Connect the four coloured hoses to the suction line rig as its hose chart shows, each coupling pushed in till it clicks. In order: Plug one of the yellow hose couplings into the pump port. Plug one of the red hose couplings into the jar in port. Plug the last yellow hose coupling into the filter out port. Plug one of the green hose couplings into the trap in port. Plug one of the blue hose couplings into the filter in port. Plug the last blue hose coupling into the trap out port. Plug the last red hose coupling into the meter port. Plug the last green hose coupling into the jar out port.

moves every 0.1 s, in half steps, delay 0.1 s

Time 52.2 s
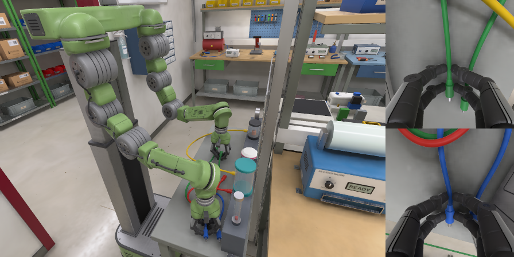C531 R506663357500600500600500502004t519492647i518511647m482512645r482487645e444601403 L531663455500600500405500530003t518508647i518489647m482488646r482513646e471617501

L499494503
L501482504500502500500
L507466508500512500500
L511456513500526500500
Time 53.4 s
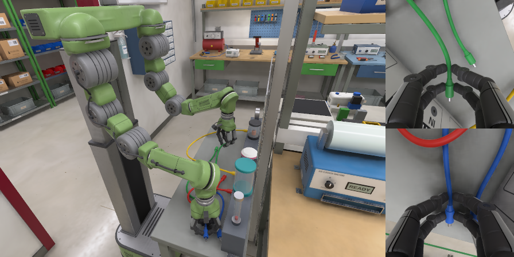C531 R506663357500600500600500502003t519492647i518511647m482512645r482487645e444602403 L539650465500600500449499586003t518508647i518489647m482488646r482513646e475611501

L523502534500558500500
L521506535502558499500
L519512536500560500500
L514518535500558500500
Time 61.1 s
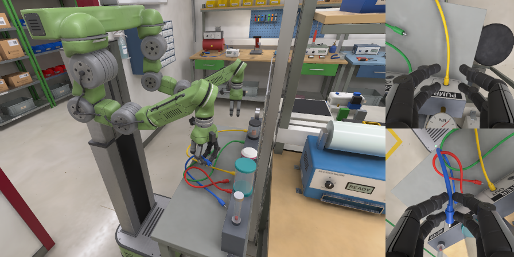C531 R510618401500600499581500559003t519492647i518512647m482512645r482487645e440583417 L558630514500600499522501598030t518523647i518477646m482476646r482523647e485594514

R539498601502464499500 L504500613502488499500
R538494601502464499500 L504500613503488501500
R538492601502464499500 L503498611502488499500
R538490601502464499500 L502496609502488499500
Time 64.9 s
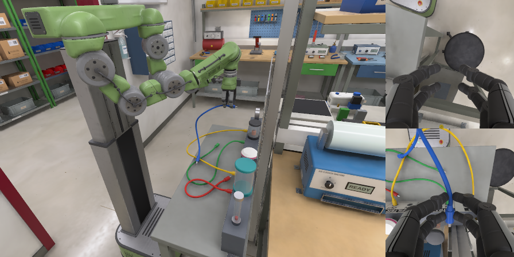C531 R544604485500600500535500594003t519492647i518512647m482512645r482487645e477562451 L560630560500600500507500600030t518523647i518477646m482477646r482523647e492591530

R504472501
R502482499
R497490499
hold
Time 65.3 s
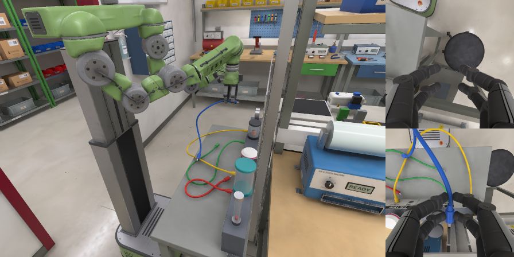C531 R545600485500600500535500594003t519492647i518512647m482512645r482487645e479558452 L560630560500600500507500600030t518523647i518477646m482477646r482523647e492591530

hold
hold
hold
hold
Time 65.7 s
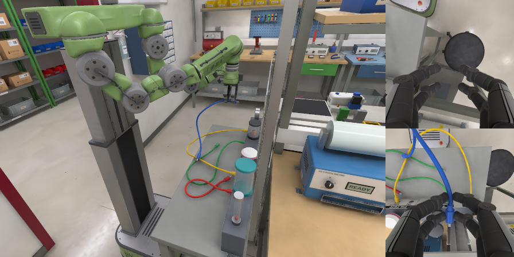C531 R545600485500600500535500594003t519492647i518512647m482512645r482487645e479558452 L560630560500600500507500600030t518523647i518477646m482477646r482523647e492591530

R497498497
hold
hold
hold
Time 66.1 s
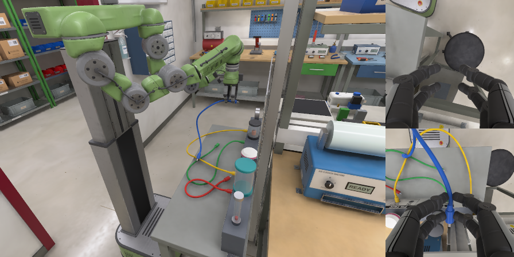C531 R545600485500600500535500594003t519492647i518512647m482512645r482487645e479558451 L560630560500600500507500600030t518523647i518477646m482477646r482523647e492591530

R497492499
R497486499
R496474501
R498462505
R498452507499502498500
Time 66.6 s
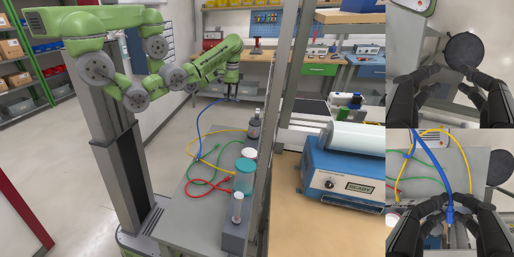C531 R545597485499600500535500594003t519492647i518512647m482512645r482487645e479557452 L560630560500600500507500600030t518523647i518477646m482477646r482523647e492591530

R498452507
R498458505
R499464503
R498474501
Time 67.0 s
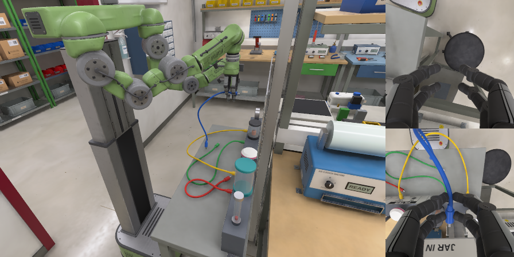C531 R546588487500600500536500593003t519492647i518512647m482512645r482487645e480549453 L560630560500600500507500600030t518523647i518477646m482477646r482523647e492591530

R498484501
R496492499
hold
hold
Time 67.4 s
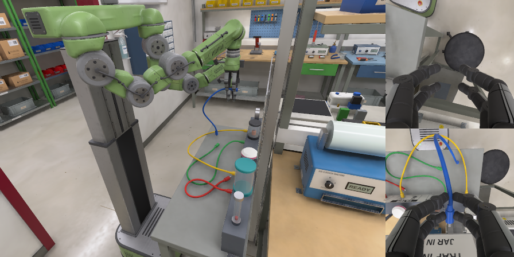C531 R546585487500600500536500593003t519492647i518512647m482512645r482487645e480546453 L560630560500600500507500600030t518523647i518477646m482477646r482523647e492591530

hold
hold
hold
hold
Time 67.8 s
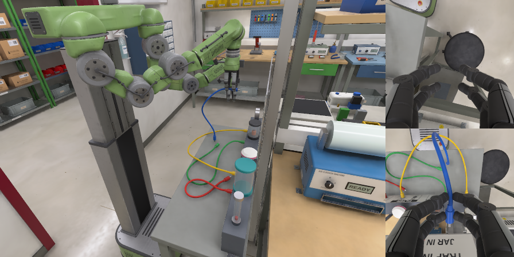C531 R546585487500600500536500593003t519492647i518512647m482512645r482487645e480546453 L560630560500600500507500600030t518523647i518477646m482477646r482523647e492591530

hold
hold
hold
hold
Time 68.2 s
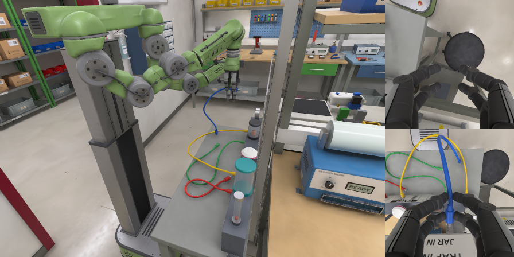C531 R546585487500600500536500593003t519492647i518512647m482512645r482487645e480546453 L560630560500600500507500600030t518523647i518477646m482477646r482523647e492591530

hold
hold
hold
hold
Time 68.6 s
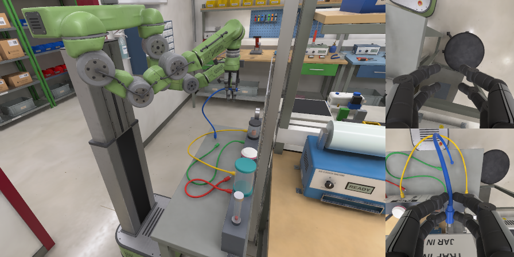C531 R546585487500600500536500593003t519492647i518512647m482512645r482487645e480546453 L560630560500600500507500600030t518523647i518477646m482477646r482523647e492591530

hold
hold
hold
hold
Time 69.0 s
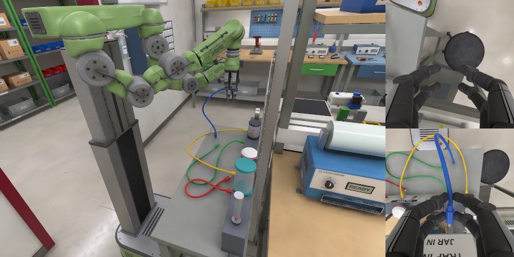C531 R546585487500600500536500593003t519492647i518512647m482512645r482487645e480546453 L560630560500600500507500600030t518523647i518477646m482477646r482523647e492591530

hold
hold
hold
R493502487
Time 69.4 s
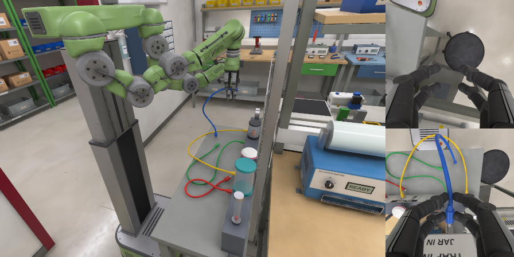C531 R546585487500600500536500593003t519493647i518512647m482512645r482487645e480546453 L560630560500600500507500600030t518523647i518477646m482477646r482523647e492591530

R489506474
R483514451
R479520429
R475528409
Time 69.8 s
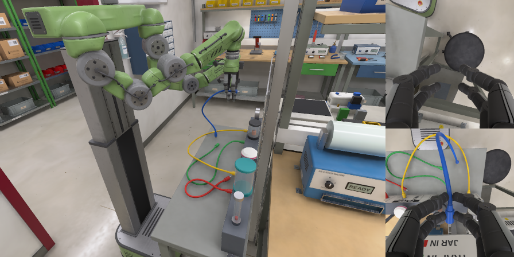C531 R545586483500600500536500593003t519493647i518512647m482512645r482487645e478549450 L560630560500600500507500600030t518523647i518477646m482477646r482523647e492591530

R471534398 L497498497500498500500
R468544397e460534446 L493498492500492500500
R469556401 L488498485500484500500
R473570412499498503500 L480500473500470500500e482502485
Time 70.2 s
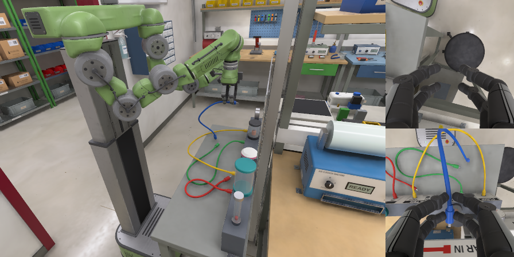C531 R540594463501600501536499593003t519493647i518512647m482512645r482487645e470556439 L560630559500600500504500600030t518523647i518477646m482477646r482523647e492591530

R477580421 L474504462500454500500e473502478
R478590431498500501500 L468512452500442500500e463504473
R479598440 L465518449500436500500e458504472
R480602450e485544486 L465518449500434500500e457508473
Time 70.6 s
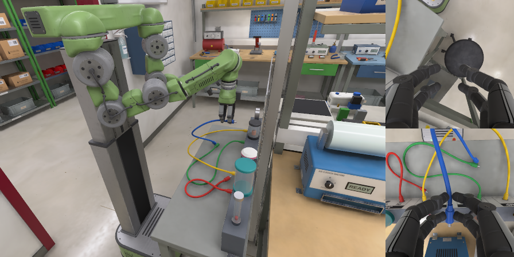C531 R535610447500600500535500594003t519493647i518512647m482512645r482487645e462568431 L555631552500600500475500597030t518523647i518477646m482477646r482523647e486592526

R483602457 L466514451499434498500e462514477
R484606467e484534491 L470510456499442498500e466510480
R486610477 L474506462498454501500e474506486
R492602488 L482500472498468501500
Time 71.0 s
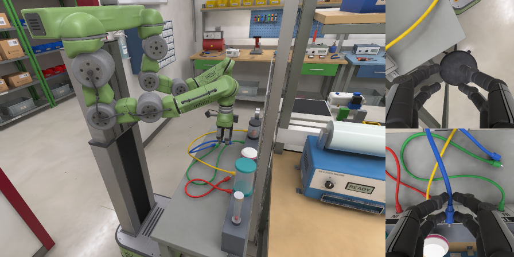C531 R532634437499600500535501594003t519493647i518512647m482512645r482487645e456580427 L548634541501600500433500574030t518523647i518477646m482477646r482523647e476594520

R495598498 L487502481498480501500
R507574502 L495498491
R513558500
R518532496 L497498499500500500500
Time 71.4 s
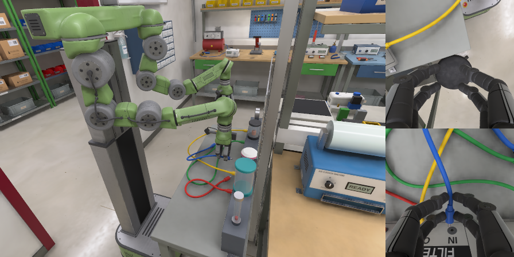C531 R532652437499600500535501594003t519493647i518512647m482512645r482487645e457588427 L546635538500600500424501565030t518523647i518477646m482477646r482523647e475595519

R513516495
R507502495
hold
hold
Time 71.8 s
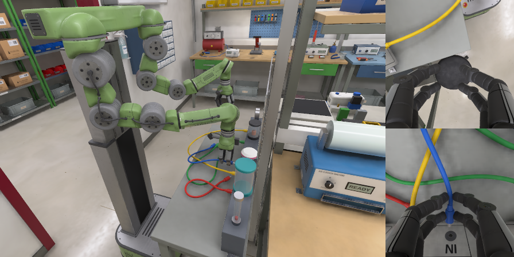C531 R535656436500600500535500594003t519493647i518512647m482512645r482487645e458588427 L546635538500600500424500565030t518523647i518477646m482477646r482523647e475595519

hold
hold
R503498497500492500500
R508498493500486500500
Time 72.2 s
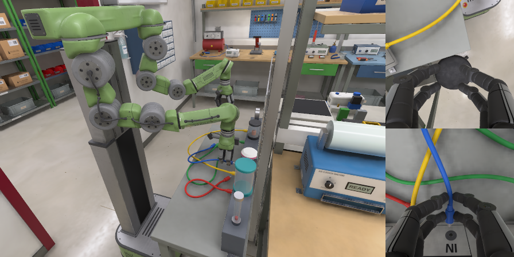C531 R535656436500600500535500594003t519493647i518512647m482512645r482487645e458589427 L546635538500600500424501565030t518523647i518477646m482477646r482523647e475595519

R514498491500488500500
R516498492
R518498492
R516498490
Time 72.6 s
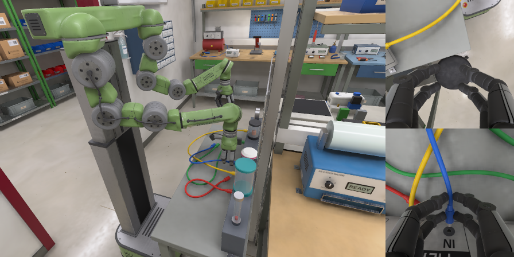C531 R538656435500600500529501596003t519493647i518512647m482512645r482487645e461587426 L546635538500600500424500565030t518523647i518477646m482477646r482523647e475595519

R514498491
R513498493
hold
hold
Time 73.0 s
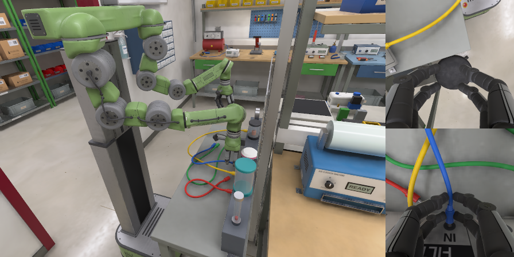C531 R541656434499600500529500596003t519493647i518512647m482512645r482487645e465586426 L546635538500600500424501565030t518523647i518477646m482477646r482523647e475595519

R503498497
hold
hold
R509496495
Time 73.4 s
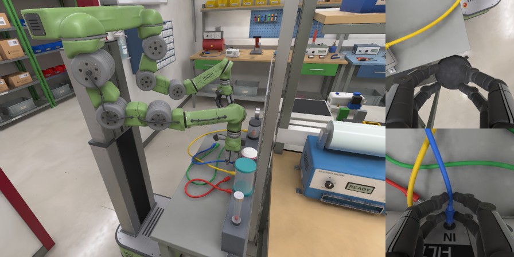C531 R541656433499600500529500596003t519493647i518512647m482512645r482487645e465586426 L546635538500600500424501565030t518523647i518477646m482477646r482523647e475595519

R514496493
R518496492
R518496491t500539470
R521494488
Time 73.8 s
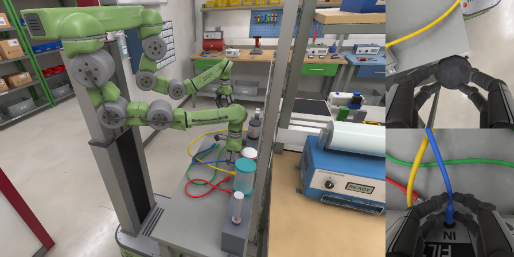C531 R542656433499600500529500596003t519493647i518512647m482512645r482487645e467586426 L546635538501600500424501565030t518523647i518477646m482477646r482523647e475595519

R525494487
R525494487
hold
hold
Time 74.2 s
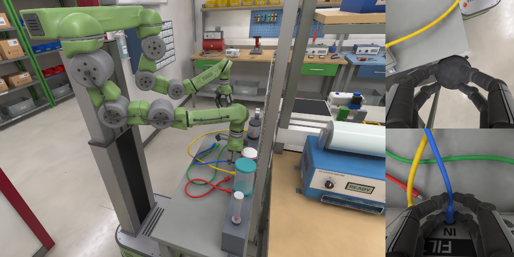C531 R544656433498600500529500596003t519493647i518512647m482512645r482487645e469585426 L546634538501600500424501565030t518523647i518477646m482477646r482523647e475595519

hold
R509496495
R501498497
R497498499
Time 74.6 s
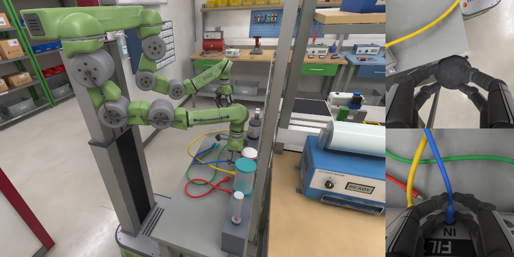C531 R543656433499600500529501596003t519493647i518512647m482512645r482487645e469585426 L546635538501600500424501565030t518523647i518477646m482477646r482523647e475595519

R494498500
hold
hold
hold
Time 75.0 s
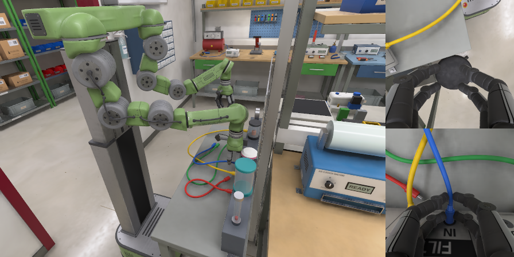C531 R543656433500600500529500596003t519493647i518512647m482512645r482487645e467586426 L547635538500600500424500565030t518523647i518477646m482477646r482523647e475595519

L496498499
R496500499i500447453m500453461r500547462
Rt500528481i500457469m500462475r500537476 L494498496
R497498499t500505495i500485491m500487494r500513494 L492498490
Rt500487500i500508499m500508501r500492501 L491498482e494494494
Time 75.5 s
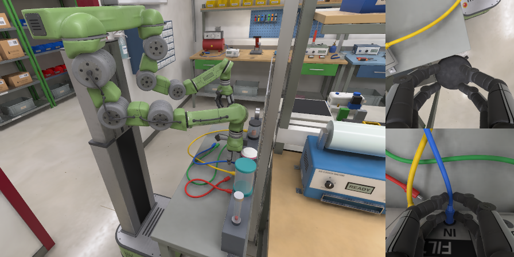C531 R543656433500600500529500596004t519492647i518512647m482512645r482487645e466586426 L546635538500600500424500565030t518523647i518477646m482477646r482523647e474595519

Rt500484500i500513499m500512501r500489501 L489500474500498500500
R492490501t500484501i500514500m500513502r500489502 L483500464500496500500
R485478501t500494500i500508500m500507501r500494501 L480502454
R476454493500496500500i500502500m500501500r500499500 L478502444500496500500
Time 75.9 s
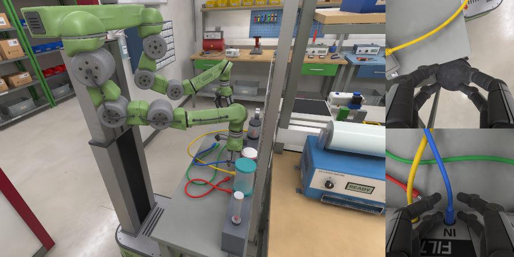C531 R543654433500600500529500596032t519475646i518523646m482524647r482476647e465585426 L544635532500600500423500564030t518523647i518477646m482477646r482523647e470595517

R465438485500492500500t500502500 L479506435500496500500
R457430462500486500500 L484508425500494500500
R451434439500480500500 L491508419500494500500
R441452421501474502500 L492510416500494500500
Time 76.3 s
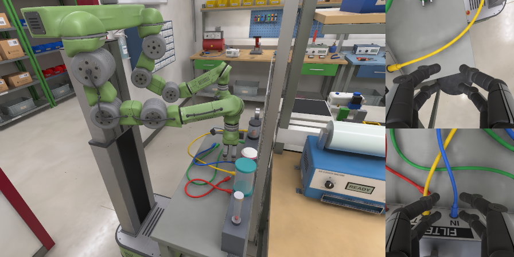C531 R537644430501600499524500597032t519476646i518524646m482524646r482476646e459583425 L541636520500600500421500561030t518523647i518477646m482477646r482523647e467597515

R432474414501472502500e442506474 L491510414498494501500
R426492409499474503500e441528476 L487512415498494501500e494498489
R425498412499474503500e442534480 L484512417498494501500e492494490
R423498413501474502500e445530483 L477512417498494501500e495494493
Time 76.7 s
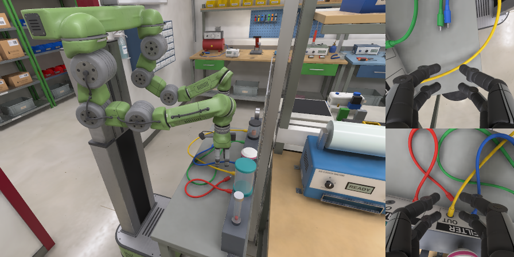C531 R525638413501600500506500600031t519477646i518524646m482524646r482476646e447584419 L540639503500600501418499558030t518523647i518477646m482477646r482523647e466599512

R423500413501474502500 L468516422500494500500
R425498414498474501500 L454520436
R429500419498476501500 L442526450497496499500
R438502431499480503500 L441532459497494499500
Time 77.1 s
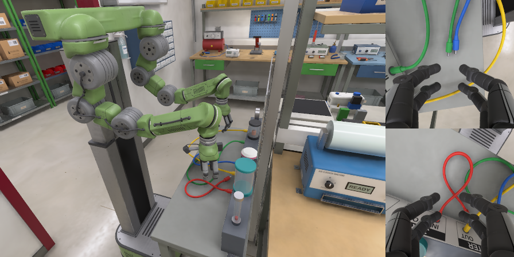C531 R510637396501600501488499599031t519477646i518524646m482524646r482476646e436588417 L533642487500600501416499555030t518523647i518477646m482477646r482523647e463600511

R450500443499484503500 L448536461
R465500461498488501500 L464538464498496501500
R479500478498494501500 L479534469
R490500491 L488526479
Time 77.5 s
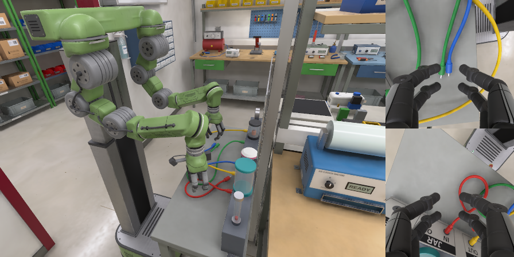C531 R499637384501600501476500597031t519477646i518524646m482524646r482476646e430587416 L523649479500600500415500552030t518523647i518477646m482477646r482523647e457605513

Re509536497 L493516487500498500500
Re509536495 L496506495
R498498501 L497500499500500500500
hold
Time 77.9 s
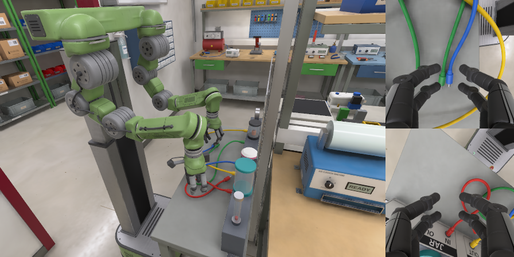C531 R498637382500600500475500597031t519477646i518524646m482524646r482476646e430587416 L522653475500600500414500550030t518523647i518477646m482477646r482523647e457607512

hold
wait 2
R499500503 L501500502
hold
R499500503 L499500503
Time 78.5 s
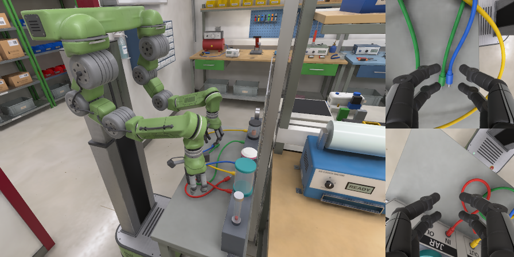C531 R498637382500600500475500597031t519477646i518524646m482524646r482476646e430587416 L522654475500600500414500551030t518523647i518477646m482477646r482523647e457607512

hold
hold
hold
L487500494500508500500t500499500i500501500m500501500r500498500
L476502487500516500500t500492498i500511497m500511497r500489497
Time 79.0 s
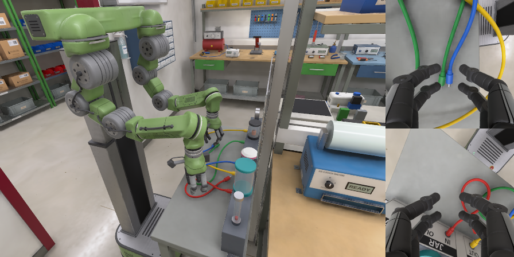C531 R499638382500600500475500597031t519477646i518524646m482524646r482476646e430587416 L522654475500600500414500551030t518523647i518477646m482477646r482523647e457607512

L463506479500528500500t500498500i500502500m500502500r500498500
L453508474498534501500t500494498i500508498m500508498r500492498
L444510469498534501500t500502501i500497502m500497502r500503502
L444514469497530499500i500497501m500497501r500503501
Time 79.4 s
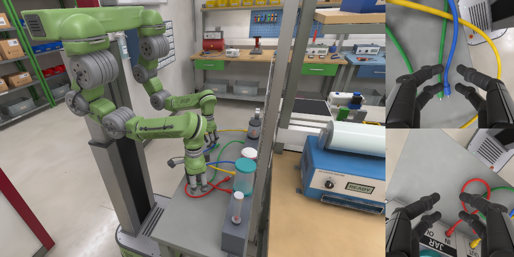C531 R499638382500600500475500597031t519477646i518524646m482524646r482476646e430587416 L514655471500600500426500567017t518517645i518484645m482483645r482516645e454608514

L455526473
L468538482500506500500
L484536491
L493524498
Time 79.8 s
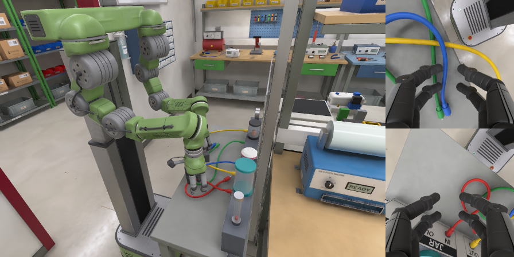C531 R498638382500600500475500597031t519477646i518524646m482524646r482476646e430587416 L506661466500600500434500575024t518520647i518480646m482479646r482520647e450610517

L498512501
L501504502498502501500
L506500511498512501500
L513498519500522500500
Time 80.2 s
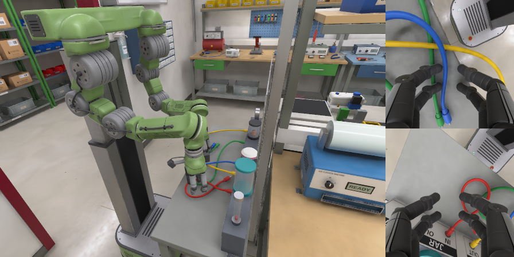C531 R499638382500600500475500597031t519477646i518524646m482524646r482476646e430587416 L506663465500600500435500576024t518520647i518480646m482480646r482520647e450611518

L517498524500518500500
L521498524500506500500
L522500526500494500500
L524498526502486499500
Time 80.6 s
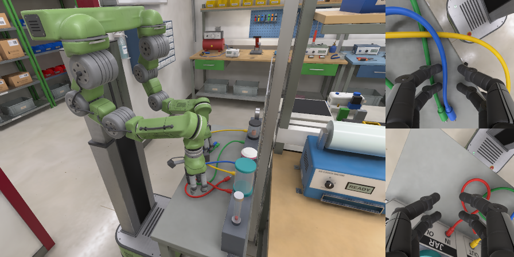C531 R499638382500600500475500597031t519477646i518524646m482524646r482476646e430587416 L510663470499600499442500581024t518520647i518480646m482479646r482520647e450610517

L522500526502480499500
L520500527499470498500
L520502527499454498500
L521502524500446500500
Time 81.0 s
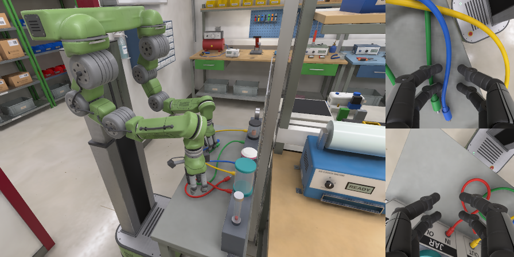C531 R499638382500600500475500597031t519477646i518524646m482524646r482476646e430587416 L515664475500600499428500570024t518520647i518480646m482479646r482520646e450610516

L516502516502462499500
L505502507502484499500
L501502502
hold
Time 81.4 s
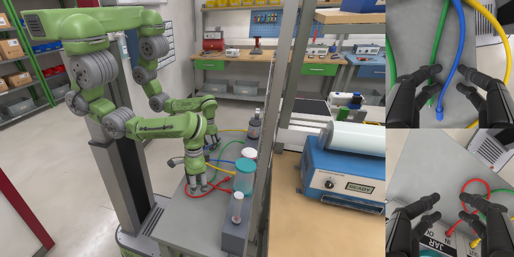C531 R499638382500600500475500597031t519477646i518524646m482524646r482476646e430587416 L518664478500600500415500552024t518520647i518480646m482479646r482520646e451611515

hold
L500500500500524500500t500501500i500499501r500501501
L501496502500546500500r500502501
L504496505500552500500i500498501
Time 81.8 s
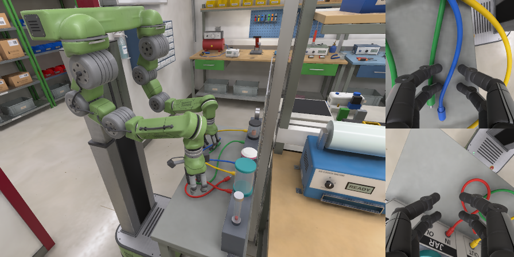C531 R498638382500600500475500597031t519477646i518524646m482524646r482476646e430587416 L518664478500600500420500560025t518521647i518479647m482479646r482521647e451611515

L507498508499542498500i500499500
L513498512499520498500i500500499r500500499
L517500519500498500500
L524498526500482500500
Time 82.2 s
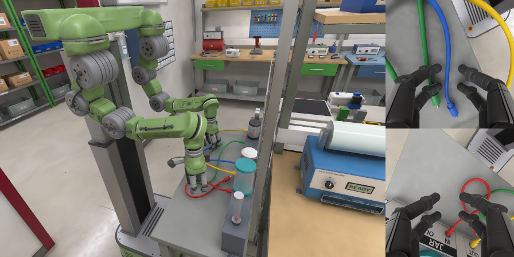C531 R499638382500600500475500597031t519477646i518524646m482524646r482476646e430587416 L520663480500600500436500577026t518521647i518479647m482479646r482521647e452610515

L527500529500474500500
L529498528500470500500
L526500527500470500500
L522498522500472500500
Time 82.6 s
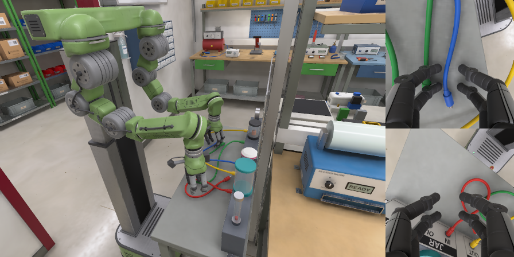C531 R499638382500600500475500597031t519477646i518524646m482524646r482476646e430587416 L526663485500600499423500564026t518521647i518479646m482479646r482521646e454611514

L515500520502476499500e508496497
L508498512501486497500e504496499
R498498501 L502498506e500498500
L496500501500498500500e500500500
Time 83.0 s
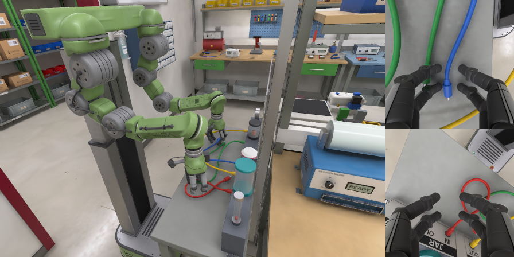C531 R499638382500600500475500597031t519477646i518524646m482524646r482476646e430586416 L529663488500600500415500553026t518521647i518479646m482479646r482521646e456610513

hold
L498500501
hold
hold
